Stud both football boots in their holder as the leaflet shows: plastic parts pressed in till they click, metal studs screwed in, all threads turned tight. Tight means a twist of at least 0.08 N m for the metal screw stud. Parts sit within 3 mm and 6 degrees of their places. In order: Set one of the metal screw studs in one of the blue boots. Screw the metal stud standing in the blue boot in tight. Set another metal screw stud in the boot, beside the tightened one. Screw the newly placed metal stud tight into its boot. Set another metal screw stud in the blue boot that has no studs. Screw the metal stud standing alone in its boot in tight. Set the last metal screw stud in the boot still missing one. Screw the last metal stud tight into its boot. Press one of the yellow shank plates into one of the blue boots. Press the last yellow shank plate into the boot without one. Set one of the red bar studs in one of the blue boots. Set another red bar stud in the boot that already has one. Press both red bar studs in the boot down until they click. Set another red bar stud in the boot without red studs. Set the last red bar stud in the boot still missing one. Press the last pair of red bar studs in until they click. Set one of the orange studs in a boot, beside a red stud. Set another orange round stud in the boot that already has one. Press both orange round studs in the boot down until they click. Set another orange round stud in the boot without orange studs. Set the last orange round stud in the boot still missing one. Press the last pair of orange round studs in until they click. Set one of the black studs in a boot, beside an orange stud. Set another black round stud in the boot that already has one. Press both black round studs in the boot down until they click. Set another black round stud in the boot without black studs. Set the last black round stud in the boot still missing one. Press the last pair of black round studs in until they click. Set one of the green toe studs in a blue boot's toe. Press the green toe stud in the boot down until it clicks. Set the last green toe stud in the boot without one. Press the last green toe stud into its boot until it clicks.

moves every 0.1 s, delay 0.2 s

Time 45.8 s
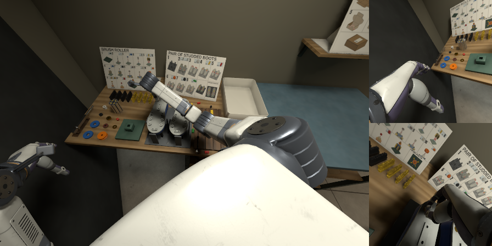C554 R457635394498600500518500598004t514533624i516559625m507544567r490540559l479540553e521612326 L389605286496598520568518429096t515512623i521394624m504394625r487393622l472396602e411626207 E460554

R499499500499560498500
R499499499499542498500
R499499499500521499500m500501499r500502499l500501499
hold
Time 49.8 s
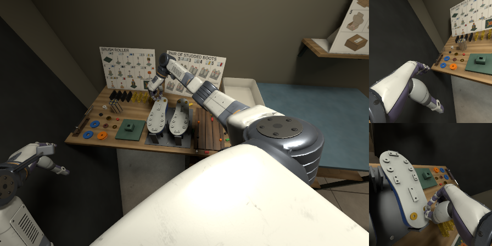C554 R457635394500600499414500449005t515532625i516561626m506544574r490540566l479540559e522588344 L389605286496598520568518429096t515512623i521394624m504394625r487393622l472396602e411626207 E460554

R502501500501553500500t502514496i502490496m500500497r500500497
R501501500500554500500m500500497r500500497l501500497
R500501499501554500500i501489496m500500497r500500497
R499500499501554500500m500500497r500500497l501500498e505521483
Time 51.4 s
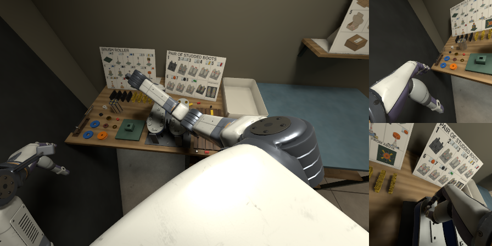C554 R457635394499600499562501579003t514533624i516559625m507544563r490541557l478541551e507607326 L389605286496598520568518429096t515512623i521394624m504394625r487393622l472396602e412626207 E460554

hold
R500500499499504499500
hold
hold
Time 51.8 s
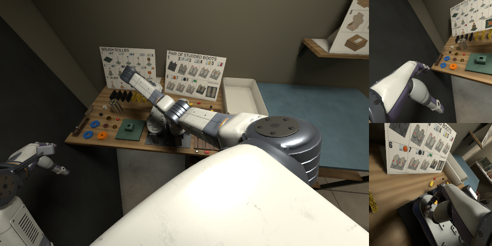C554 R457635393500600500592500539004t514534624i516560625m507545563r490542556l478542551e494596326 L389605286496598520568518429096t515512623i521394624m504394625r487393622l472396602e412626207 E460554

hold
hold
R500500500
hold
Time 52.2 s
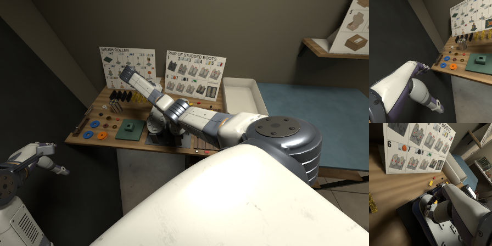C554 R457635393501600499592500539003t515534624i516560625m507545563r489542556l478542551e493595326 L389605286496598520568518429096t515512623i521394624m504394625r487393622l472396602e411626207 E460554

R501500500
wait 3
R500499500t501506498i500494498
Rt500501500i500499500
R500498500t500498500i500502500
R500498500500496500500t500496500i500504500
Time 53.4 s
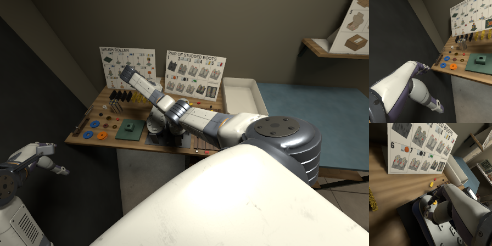C554 R457634393501600499587500548009t515530624i516564625m507545563r489542556l478542551e496598327 L389605286496598520568518429096t515512623i521394624m504394625r487393622l472396602e412626207 E460554

R501500500500440501500m500499507r500498507l501498505
R500500500500439501500r500499505l501500503e560512507
R500500500500439501500m500501504l500500503
R500500501500440501500m500500502r500500502l500500502
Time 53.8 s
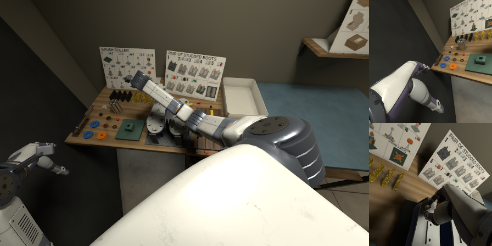C554 R457634393501600499528500596011t514529624i515565626m507544567r490541561l478540555e517610326 L389605286496598520568518429096t515512623i521394624m504394625r487393622l472396602e411626207 E460554

R500500501500439501500m500500502r500500502
R500499501499439501500m500500502l501500501
R500499501499440502500m500500502l501500501
R500499502499442502500
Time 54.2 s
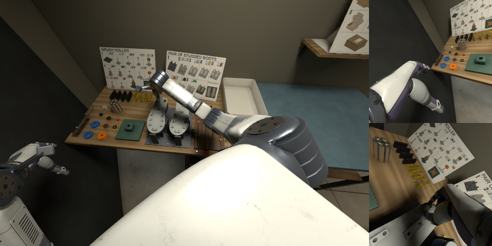C554 R457635393502600501449500586011t514529624i515565626m507544572r490540565l478540558e537610330 L389605286496598520568518429096t515512623i521394624m504394625r487393622l472396602e411626207 E460554

R500499502499443502500
R500498502499443501500l500499501
R500498502499443501500
R499499502499444500500
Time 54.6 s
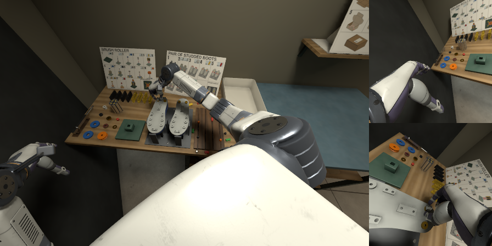C554 R457635393501600501403501524011t514529624i515565626m507543574r490541566l479540559e541602337 L389605286496598520568518429096t515512623i521394624m504394625r487393622l472396602e412626207 E460554

R498499501499458501500
R499498500499477500500
hold
R501499500
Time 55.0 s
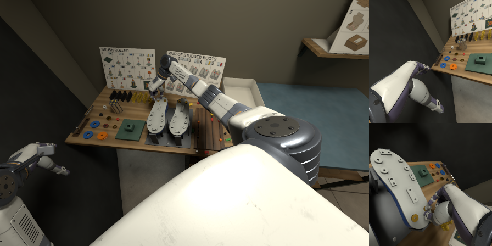C554 R457635393500600501411500455011t514529624i515565626m507543574r490540566l478539560e527590344 L389605286496598520568518429096t515512623i521394624m504394625r487393622l472396602e412626207 E460554

hold
Rt501505500i501494500
R499501500
R500502500t500505500i500494500
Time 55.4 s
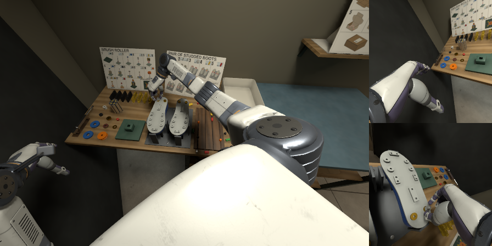C554 R457634393500600500414500449011t514529624i515565626m507543574r490540566l478539560e524588345 L389605286496598520568518429096t515512623i521394624m504394625r487393622l472396602e411626207 E460554

R500502500t500499500i500494500
R500502501500505500500t500503499i500497499
R500502501500524500500t501507498i501493497m500500499r500500499l501501499
R501502501500544500500t502513496i502490496m500500497r500500497l501500497
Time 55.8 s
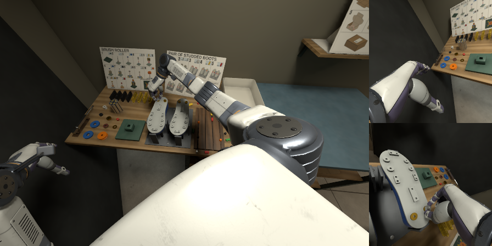C554 R457635393500600500414500449005t515532625i515560626m507544574r490540566l478539560e524588345 L389605286496598520568518429096t515512623i521394624m504394625r487393622l472396602e412626207 E460554

R502501500500555501500l501500497
R501501500500558501500m500500497r500500497l501500497e537531481
R500501500501559501500i501489496m500500497r500500497l501501497e519534476
R499500500501560500500m500500497
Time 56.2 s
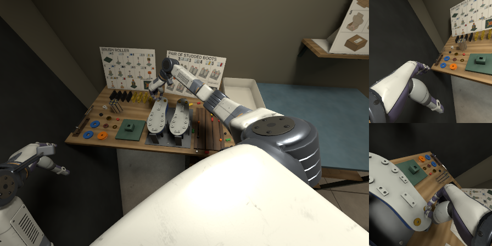C554 R457635394501600500400501494003t515533624i516559625m507544571r490540563l479539557e537597341 L389605286496598520568518429096t515512623i521394624m504394625r487393622l472396602e412626207 E460554

R499500500500561500500i502489496m500500497r500500497l500500498e490527477
R499500500500562501500m500500497l500500498
R500500499501562501500m500500497r500501497l500500498
R500500499501562500500
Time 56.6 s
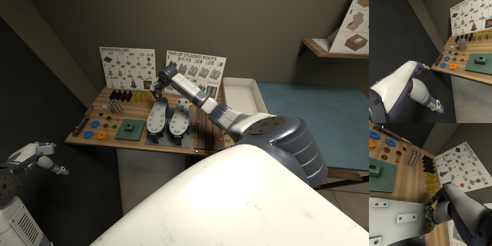C554 R457635394501600499426501567003t514533624i516559625m507544568r490540560l479540554e540608332 L389605286496598520568518429096t515512623i521394624m504394625r487393622l472396602e411626207 E460554

R499500499501561499500m500500497r500501498l500501499
R499500500500561499500e445492492
R499500499500561499500e445482498
R500499500500562499500m500501499r500501499l500501499
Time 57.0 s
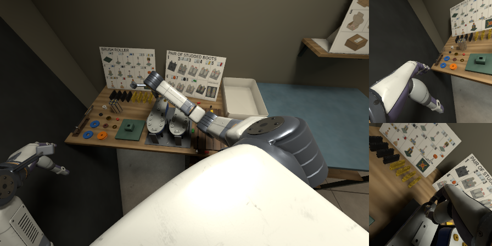C554 R457635394499600500509500600003t515534624i516559625m507544564r490541557l479540552e520612325 L389605286496598520568518429096t515512623i521394624m504394625r487393622l472396602e411626207 E460554

R500499500500562499500
R499499499500560499500
R499499499500540499500
R499499499500518499500
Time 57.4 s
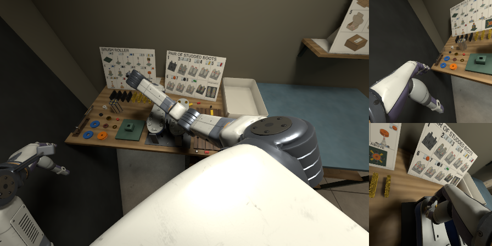C554 R457635394499600500579501561004t514533624i516559625m507545563r490542556l478542551e498601326 L389605286496598520568518429096t515512623i521394624m504394625r487393622l472396602e411626207 E460554

R501500499
hold
hold
hold
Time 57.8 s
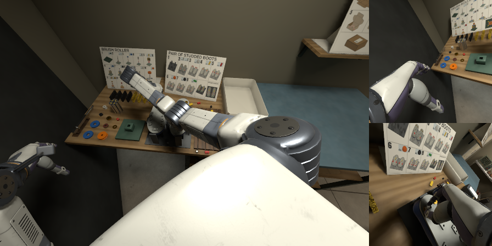C554 R457635393500600501592500539004t515533624i516559625m507545563r490542556l478542551e494596326 L389605286496598520568518429096t515512623i521394624m504394625r487393622l472396602e412626207 E460554

Rt502509498i501491498r500501500
R500499500t500503499i500497499
R500498500t500499500i500501500r500499500
R500498500500497500500t500497500i500503500r500499500
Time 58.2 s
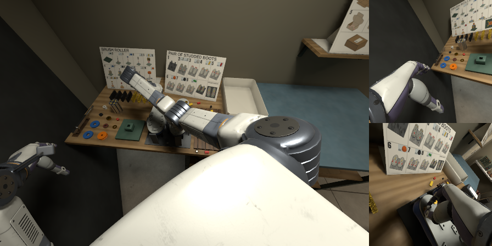C554 R457635393500600501592500539004t515533624i516559626m507545562r490543556l478542551e494596326 L389605286496598520568518429096t515512623i521394624m504394625r487393622l472396602e412626207 E460554

R500499500500478500500t500497500i500503500
R500500500500456500500e540534498
R501500500499442500500i500502500m500500502r500500501l500499501
R501500500499439500500m500499504r500500503l500500502
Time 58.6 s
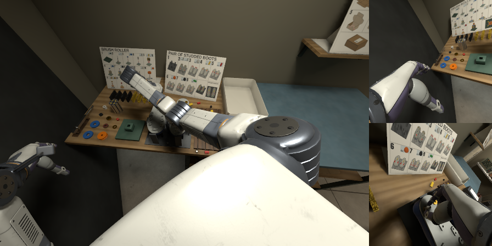C554 R457635393500600500588500548008t515531624i516562626m507545563r490542556l478542551e496599325 L389605286496598520568518429096t515512623i521394624m504394625r487393622l472396602e412626207 E460554

R500500500500439500500i499501500m500499505l500500503e559522505
R499500500500439501500t500499500m499500506r500499504l500499502
R499500500500439501500i499501500m499500505r500500504l501497504
R500499501499439501500m500500505r499500504l501498503
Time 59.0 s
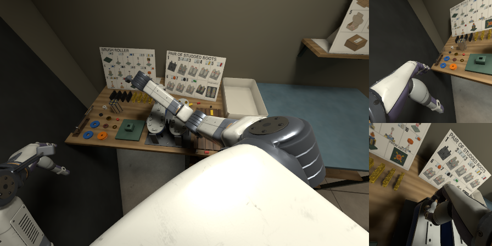C554 R457635393500600499528501596010t515530624i516564626m507544566r490542559l478541553e517611326 L389605286496598520568518429096t515512623i521394624m504394625r487393622l472396602e411626207 E460554

R501499501500440501500m500499504r499500503l501499503
R501499501499439501500m500500502
R500500501499440502500m500500502r500500502l500500502
R500499502499442502500
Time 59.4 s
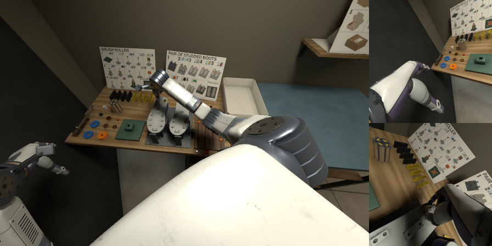C554 R457635393502600499449501586011t515529624i515565626m507543573r490541563l479539557e536611330 L389605286496598520568518429096t515512623i521394624m504394625r487393622l472396602e411626207 E460554

R500499502499441502500r500500501
R500498502499440501500r500499501l500500501
R499498501499442502500
R498498501499444502500
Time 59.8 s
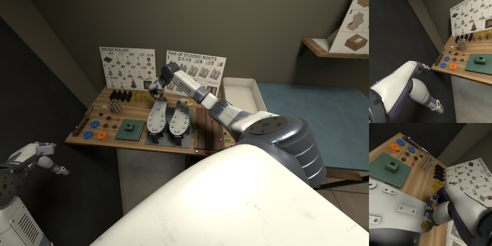C554 R457635393502600500403502523011t515529624i515565626m507543574r490541565l478539559e540602337 L389605286496598520568518429096t515512623i521394624m504394625r487393622l472396602e411626207 E460554

R499499501499459501500
R499498500500479500500
hold
hold
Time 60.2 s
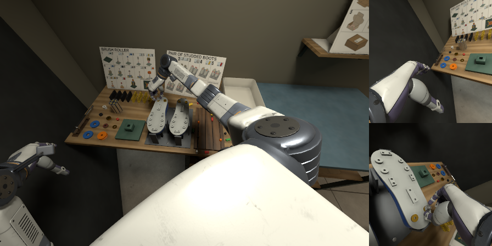C554 R457635393500600500411500454011t515529624i515565626m507543574r490540566l478539559e525589344 L389605286496598520568518429096t515512623i521394624m504394625r487393622l472396602e412626207 E460554

hold
R500501501t500504501i500494500
R500502501
Rt500504500i501494500
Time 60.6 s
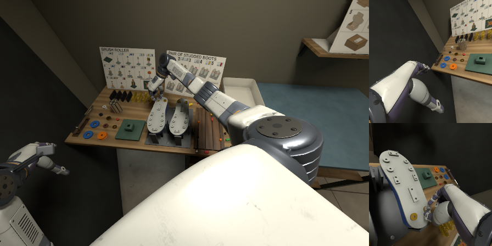C554 R457634393500600500414500449011t515529624i515565626m507543574r490540566l478539559e523588345 L389605286496598520568518429096t515512623i521394624m504394625r487393622l472396602e411626207 E460554

R501501500500503500500t500506500i501493500
R501501500500521500500t501504499i501496499
R501502501500540500500t501509497i501491496m500500498r500500498l501501499
R502502500500553500500t502514495i502486494m500500497r500500497l501501497
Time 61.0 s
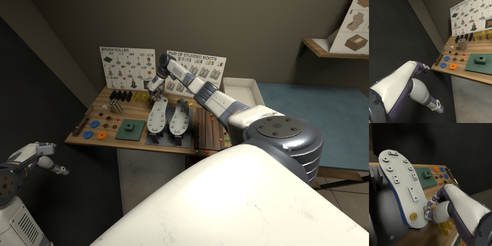C554 R457635393501600500413500450005t515532625i516560626m507543574r490540566l478539559e524588344 L389605286496598520568518429096t515512623i521394624m504394625r487393622l472396602e412626207 E460554

R502501500500557500500t502515495i502485494m500500497
R501500500501558500500m500500497r500500497l501500497
R499500500501558501500m500500497r500500497e515523481
R499500500501559501500m500500497l501501498
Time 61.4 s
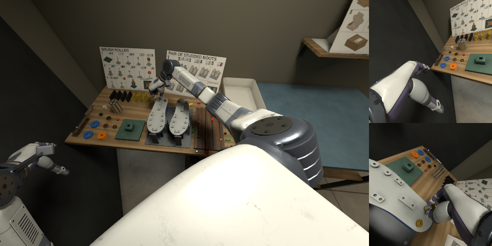C554 R457635394501600499400502510003t514534624i516559625m507544572r490540563l479540557e538600339 L389605286496598520568518429096t515512623i521394624m504394625r487393622l472396602e411626207 E460554

R499500499501561500500m500500497r500500497l500500498
R499500500501562500500
R499500500501562500500t504514495m500500497r500501497l500500498
R499500500501561499500
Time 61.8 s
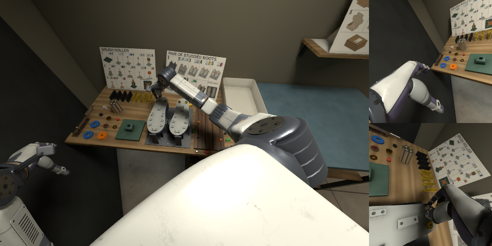C554 R458635394500600499436501577003t514534624i516559625m507544568r490540560l479540554e540608332 L389605286496598520568518429096t515512623i521394624m504394625r487393622l472396602e411626207 E460554

R499500499500561499500i502486495m500500497r500501498l500501498
R499499499500561499500
R500499500501562499500
R500499500501561498500m500501498r500501499l500501499
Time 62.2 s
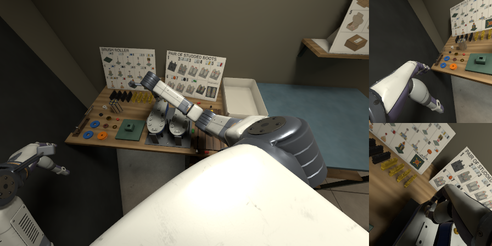C554 R458636394499600499513501599003t515534624i516559625m507544565r490541557l479540552e523611327 L389605286496598520568518429096t515512623i521394624m504394625r487393622l472396602e412626207 E460554

R499499500500560498500
R499499499500546499500
R499499499500526499500
hold
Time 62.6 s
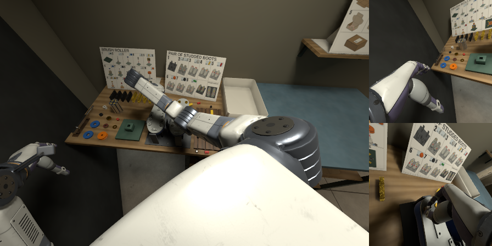C554 R458636394499600500581501559004t515533624i516558625m507545563r490542556l478541551e500602326 L389605286496598520568518429096t515512623i521394624m504394625r487393622l472396602e412626207 E460554

hold
hold
hold
hold
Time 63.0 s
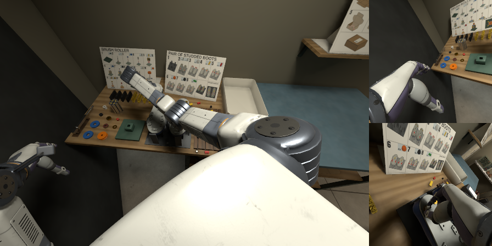C554 R458635393500600500592500539004t515533624i516558625m507545563r490542556l478542551e494596326 L389605286496598520568518429096t515512623i521394624m504394625r487393622l472396602e411626207 E460554

hold
R499499500
hold
hold
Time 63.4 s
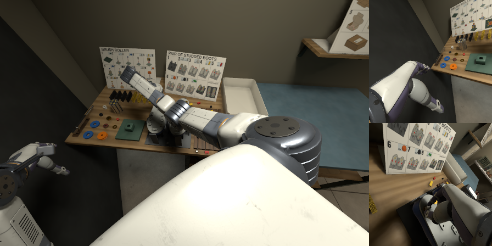C554 R458635393500600500592500539004t515533624i516558625m507545563r490542556l478542551e494596326 L389605286496598520568518429096t515512623i521394624m504394625r487393622l472396602e412626207 E460554

Rt502507498i501493498
R500498500t501500500i500499500
Rt500498500i500502500
R500498500500496500500t500496500i500504500
R500499501500478500500e522520500
R500500500500457500500i499503500m500500501
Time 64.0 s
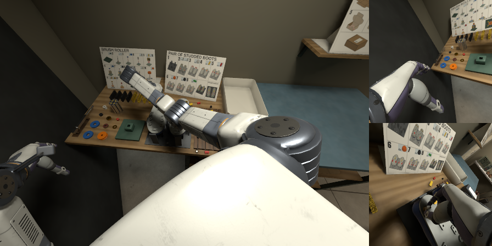C554 R457635393500600500592500539007t515531624i516560626m507545563r490542556l478542551e494596326 L389605286496598520568518429096t515512623i521394624m504394625r487393622l472396602e412626207 E460554

R501501500500443500500i499502500m500500502r500499502l500499501
R501500499500440500500m500499507r500499506l501498505e559530502
R501500500500440500500i500501500m500499505r500499505l500499504
R500501500500440501500m499499507l501499506
